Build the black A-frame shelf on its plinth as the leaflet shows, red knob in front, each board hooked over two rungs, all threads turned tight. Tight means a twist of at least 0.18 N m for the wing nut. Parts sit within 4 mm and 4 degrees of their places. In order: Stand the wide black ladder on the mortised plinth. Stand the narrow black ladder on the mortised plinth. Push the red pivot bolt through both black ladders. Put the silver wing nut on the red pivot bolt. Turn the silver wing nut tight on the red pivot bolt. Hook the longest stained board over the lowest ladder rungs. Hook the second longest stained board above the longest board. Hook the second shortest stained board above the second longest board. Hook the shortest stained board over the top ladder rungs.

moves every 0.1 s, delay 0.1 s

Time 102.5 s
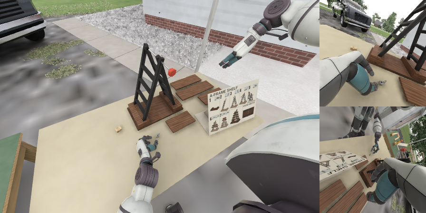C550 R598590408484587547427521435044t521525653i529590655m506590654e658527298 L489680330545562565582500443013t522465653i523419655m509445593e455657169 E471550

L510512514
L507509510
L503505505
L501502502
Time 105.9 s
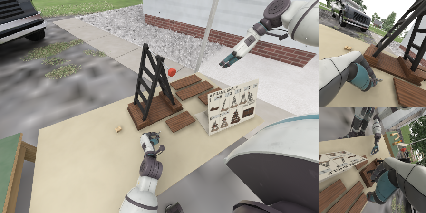C550 R598590408484587547427521435044t521525653i529590655m506590654e658527298 L492674335545562565582500443000t521453652i525433655m509445579e458658175 E471550

L500487500
hold
hold
hold
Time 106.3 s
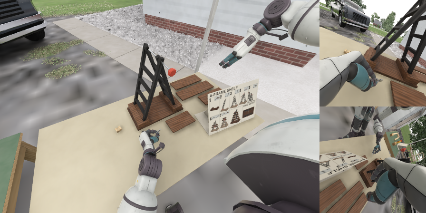C550 R598590408484587547427521435044t521525653i529590655m506590654e658527298 L492669335545562564581500442000t521453652i525433655m509444579e457659176 E471550

Rt500499500i501502500
Rt500491502i501512502m500507502
Rt500477502i502523502m501520502
Rt501472500i503532499m502527502
Rt501473497m503527500
Rt500482497m502521498
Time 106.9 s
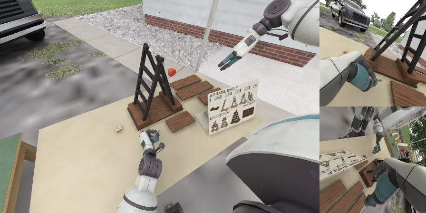C550 R598590408484587547427521435097t522500655i532621656m507614657e658527298 L492669335545562564581500442000t521453652i525433655m509444579e457659176 E471550

Ri501506499
hold
hold
B500500498
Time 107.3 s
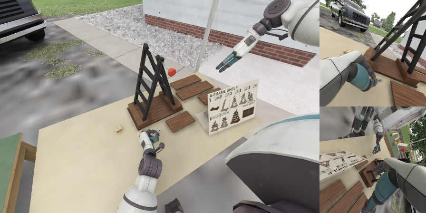C550 R598590408484587547427521435119t521487652i533629654m509630655e658527298 L492669335545562564581500442000t521453652i525433655m509444579e457659176 E471550

B499501492
B499502482
B498504472
Lt503490497 B497505463
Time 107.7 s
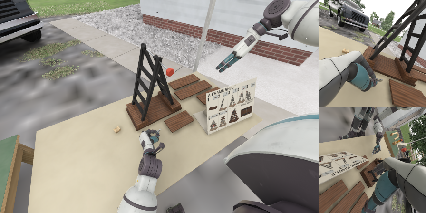C550 R598590408484587546427521435119t521486652i533628654m509630655e659527296 L492669335545562564581500442000t521453652i525433655m509444579e456658176 E471550

B496507455
B496508447
B496509440
B496510434
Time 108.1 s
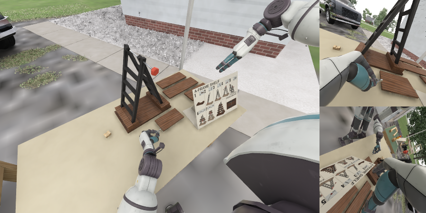C550 R598590408484587547427521435119t521486652i533628654m509630655e660527294 L492669335545562564581500442000t522453653i525433654m509444579e456659176 E471550

B495510429
B495511424
B494512421
B494512418
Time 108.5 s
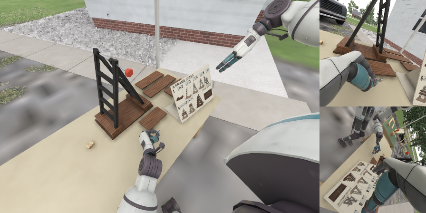C550 R598590408484587547427521435119t521486652i533628654m509630655e660527293 L492669335545562564582500442000t522453653i525433654m509444579e456659176 E471550

B494512417
B495512417
B495512419
B495512421
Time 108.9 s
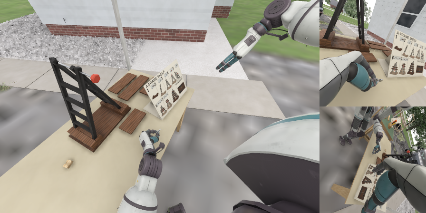C550 R598590408484587547427521435119t521486652i533628654m509630655e660527293 L492669335545562564582500442000t522453653i525433654m509444579e456659177 E471550

B495511424
B495510429
B495509434
B495509441
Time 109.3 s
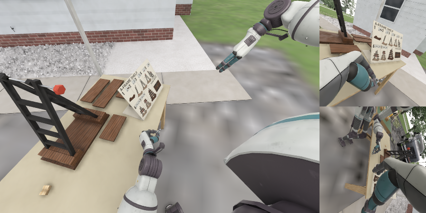C550 R598590408484587547427521435119t521486652i533628654m509630655e660527294 L492669335545562564582500442000t522453653i525433654m509444579e456659177 E471550

B496508448
B497506456
B498505464
B498504473
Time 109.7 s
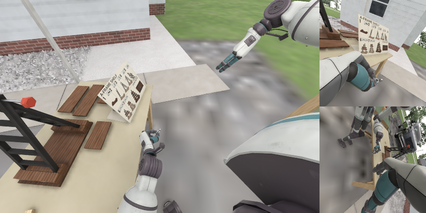C550 R598590408484587547427521435119t521486652i533628654m509630655e659527297 L492669335545562564582500442000t522453653i525433654m509444579e457659176 E471550

B499503482
B499501491
hold
hold
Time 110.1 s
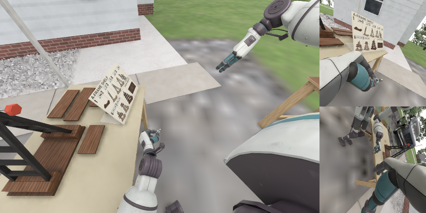C550 R598590408484587547427521435119t521486652i533628654m509630655e658527298 L492669335545562564582500442000t522453653i525433654m509444579e457659176 E471550

hold
hold
hold
hold
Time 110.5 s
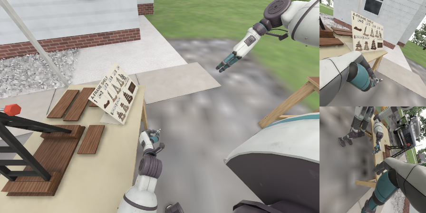C550 R598590408484587547427521435119t521486652i533628654m509630655e658527298 L492669335545562564581500442000t522453653i525433654m509444579e457659176 E471550

E511500
E536500
E570500
E603500
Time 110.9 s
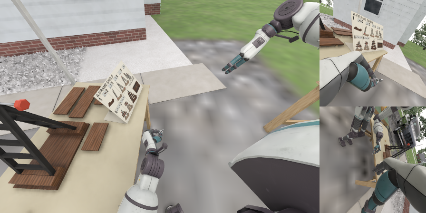C550 R619590395490587548420521444119t521486652i533628654m509630655e665527278 L505669335553562558574500433000t522453653i525433654m509444579e451659181 E478550

E628500
Lt504489497i501509497 E642500
E643500
E631500
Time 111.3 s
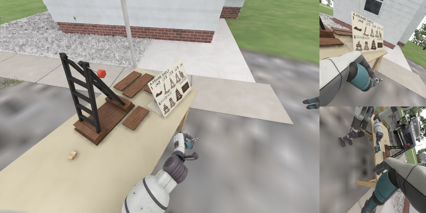C550 R689590304517587546402521496119t521486652i533628654m509630655e665527181 L561669316576562521526500403000t522452653i525433655m509444579e432659215 E511550

E607500
E573500
hold
hold
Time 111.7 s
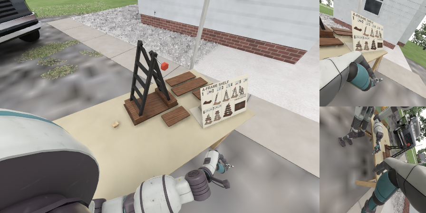C550 R703590229533587536408521533119t521486652i533628654m509630655e635527123 L588669287578562491488500401000t522452653i525433655m509444579e431659241 E532550

hold
hold
hold
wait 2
R488499508501498498500t500508502i500496501m500497500 L489497510495497497500e488499517
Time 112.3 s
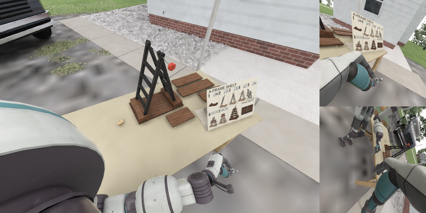C550 R703590225534587536409521535119t521486652i533628654m509630655e633527121 L589669285578562489486500401000t522452653i525433655m509444579e432659242 E534550

R476498516502496496500t500511502i500493501m500493500 L477493520490494495500e477497522
R467497522502495495500t500513501i500491500m500490500 L469491527487492493500e472495515
R462496525503494495500t500511500i500495499m500490500 L467490529486492492500e475494498
R461497526503494495500t500509499i500497498m500490500 L466490531485493493500e475494497
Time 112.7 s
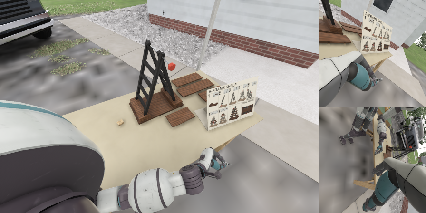C550 R691589234537583541408527529096t522501654i533616656m509620655e631524118 L578666295585552488496484401000t522452653i525433655m509444579e421657247 E534550

R461497526503494495500t500509500i501496499m500490500 L467488532485493493500t503490497i502511496e475494506
R461497527502493496500t500509500i501493499m500489500 L467487535485493493500e473493516
R460497528502493496500t500510500i500491500m500489500 L467486537484494493500e473491523
R460496529502493496500t500509500i500490500m500489500 L467483538483496494500
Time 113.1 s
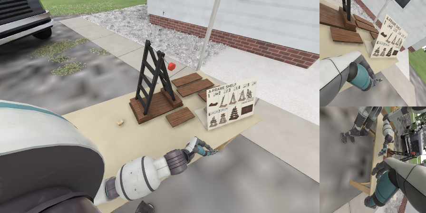C550 R673587246539579547408533522074t522513654i534609655m509606655e630523118 L564659310591539486502461408000t522452653i525433655m509444579e409653253 E534550

R460496528502493496500t500502500i500490500m500495500 L468481538483497494500
R461497528501493496500t500501500i500496500m500495500 L468479537484497495500e471484536
R461498528501493497500t500502500i500496500 L468478536484497495500e470481538
R461497528501493498500i500497500 L468475535485498496500e470479537
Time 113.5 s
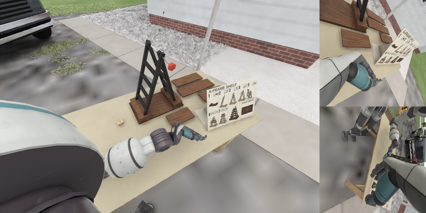C550 R657586258539576552409538513062t522517653i534600655m509598655e634528122 L550650325595527482502440420000t522452653i525433655m509444579e397647268 E534550

R460497528501493498500t500503500m500498500 L468475534485499496500e471477535
R460496528501492497500t500500499m500499500 L467473533486499496500e470473533
R461496528501492497500t500501500 L466472531486499497500e469471530
R461497528501492498500 L465471528487499498500e468469527
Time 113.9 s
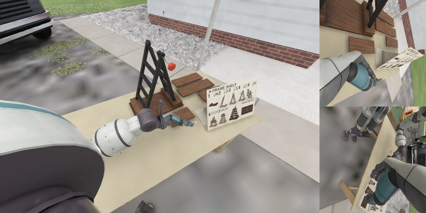C550 R639584270537573557409542504058t522519653i534598655m509597655e641539131 L536638339596518479500424435000t522452653i525433655m509444579e384636281 E534550

R461497528501491498500 L464472526488499498500e467468523
R462497528501491498500 L462472525489499498500
R462496528501491498500t500499500 L461472524490499498500
R461497528502491498500e513528543 L461472522491499498500
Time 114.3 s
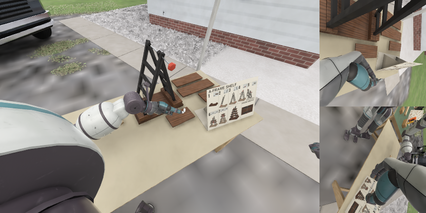C550 R622582283531571563411545493057t522519653i534598655m509597655e648554148 L520625350597511479499414449000t522452653i525433655m509444579e371622289 E534550

R461497528502490498500 L460472521492499498500
R461497527503490498500 L459472520492498498500
R462497527503489498500 L459473519493498497500
R462497527503489498500 L459474519494499497500
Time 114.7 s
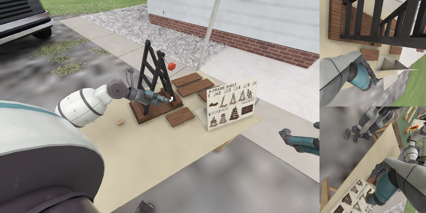C550 R605581295523568570415548481058t522519653i534598655m509597655e652564168 L503613358598506481498409459000t522452653i525433655m509444579e359610288 E534550

R462497528504489498500 L458474520495499497500e489489489
R462497528505488497500 L458474522495499497500e492495489
R461497528505488498500 L459476522496498497500t502490497
R462498527506488498500 L460477524497498496500
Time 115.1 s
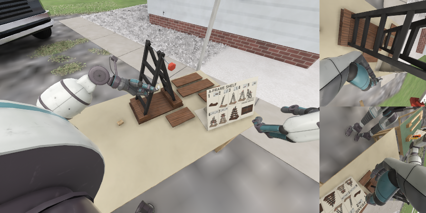C550 R588579307513563577421553470058t522519653i534598655m509597655e652572189 L485601367599501483495406466000t522452653i525433655m509444579e355606284 E534550

R462497527507488497500e495511542 L460477526498499495500
R462497527508487497500e493510540 L461478529498499495500
R462497528509487498500e492511539 L464479532498499494500
R463498528509488498500 L467481536499500494500
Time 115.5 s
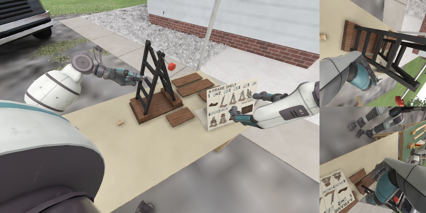C550 R572577320500553585429560463058t522518653i534598655m509597655e649577207 L469591379599493485488406469000t522452653i525433655m509444579e355606285 E534550

R463499528510488498500 L470482539500500493500
R463497528511487498500 L475482543500500492500
R463499527511487498500 L481485546500500491500
R465499526512488499500 L488488550500501490500
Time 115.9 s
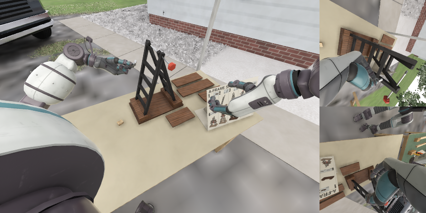C550 R555576332486540590439568460058t522518653i534598655m509597655e644582223 L458583397597482484477408469000t522452653i525433655m509444579e358604295 E534550

R466499525512489499500 L494492552500501490500
R469499524512489499500 L501495549500502490500
R471499522512490499500 L507498546500502490500
R473500520511491500500 L513502543500503490500
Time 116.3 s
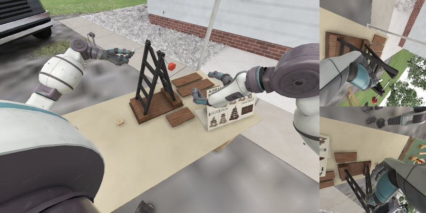C550 R540575342472525593446576463058t522518653i534598655m509597655e638588233 L457579418592467480462412470000t522452653i525433655m509444579e368603311 E534550

R475499519511491500500 L517504540500503490500
R476500519511491500500 L521506539499503491500
R475500519511492501500 L524508536498503491500
R475500520511492501500 L526508532498504491500
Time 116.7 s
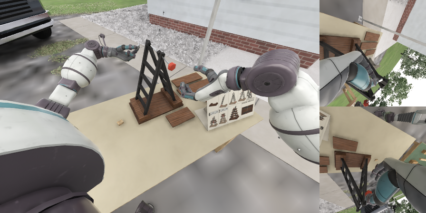C550 R528573351460510591451581469058t522518653i534598655m509597655e632593240 L464581434585454475448418474000t522452653i525433655m509444579e385605328 E534550

R478501517510493500500 L525510525498504492500
R483500513508494500500 L520508517498503494500
R492500506 L512504507
R498499501502499501500 L504500501499500499500
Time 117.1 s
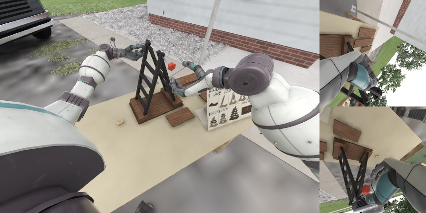C550 R520573356453500588453584474058t522518653i534598655m509597655e627596244 L472584442579446472440423479000t522452653i525433655m509444579e399605336 E534550

hold
hold
hold
hold
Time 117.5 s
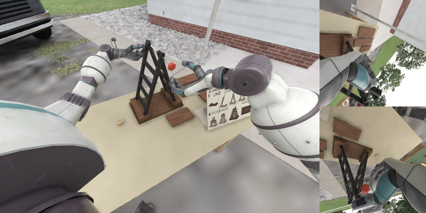C550 R521573356452499588452584475058t522518653i534598655m509597655e628597244 L472583442579445472440423479000t522452653i525433655m509444579e399606337 E534550

R501501501 L500501501
hold
hold
R499501501 L500500500
R496502508501500501500
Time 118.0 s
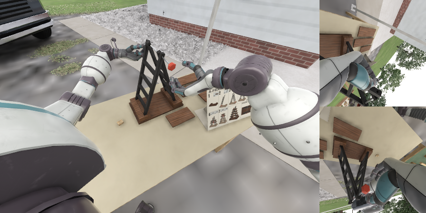C550 R521573357453499588452584475058t522518653i534598655m509597655e627597244 L472584442579446472440423479000t522452653i525433655m509444579e399606337 E534550

R493504515502500503500
R491505519502500503500
R490504519502500503500
R492502516
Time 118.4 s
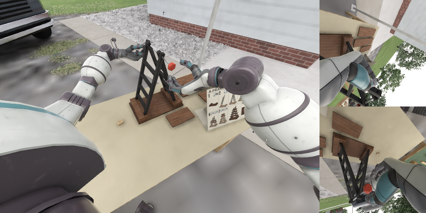C550 R518574363452495588449583477058t522518653i534598655m509597655e623600248 L472584442579446472440423479000t522452653i525433655m509444579e399606337 E534550

R493501512501500501500
R495499510
R496500508
hold
